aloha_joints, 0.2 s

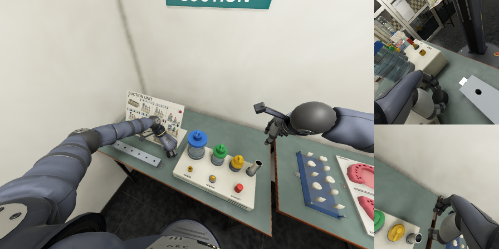R joints 103 60 -101 130 58 -87 92, 480 -240 1082, 0 0 -100, 94 -35 0, 40, tips 15 19 124, 24 74 125, 6 74 126, -10 40 66, -22 39 60. L joints 59 37 -86 65 113 -70 -103, 495 195 793, 0 0 -100, 47 88 0, 32, tips 15 -21 124, 23 -67 125, 6 -68 125, -10 -40 63, -21 -39 57. Torso joints 759. Base. Camera 129 15 1470, 67 13 -73, 19 -98 0
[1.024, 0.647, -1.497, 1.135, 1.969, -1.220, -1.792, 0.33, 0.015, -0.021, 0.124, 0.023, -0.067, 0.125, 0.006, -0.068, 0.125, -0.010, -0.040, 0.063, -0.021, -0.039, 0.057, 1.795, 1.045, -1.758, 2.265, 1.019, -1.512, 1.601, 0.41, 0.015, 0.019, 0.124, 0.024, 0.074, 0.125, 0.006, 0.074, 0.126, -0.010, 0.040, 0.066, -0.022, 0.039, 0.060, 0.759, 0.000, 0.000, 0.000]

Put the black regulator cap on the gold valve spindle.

[1.051, 0.692, -1.484, 1.222, 1.958, -1.221, -1.724, 0.18, 0.015, -0.029, 0.123, 0.024, -0.064, 0.124, 0.006, -0.065, 0.124, -0.010, -0.040, 0.061, -0.020, -0.040, 0.055, 1.796, 1.045, -1.758, 2.267, 1.019, -1.513, 1.602, 0.41, 0.014, 0.020, 0.124, 0.024, 0.075, 0.125, 0.006, 0.075, 0.126, -0.010, 0.040, 0.065, -0.021, 0.039, 0.060, 0.759, 0.000, 0.000, 0.000]
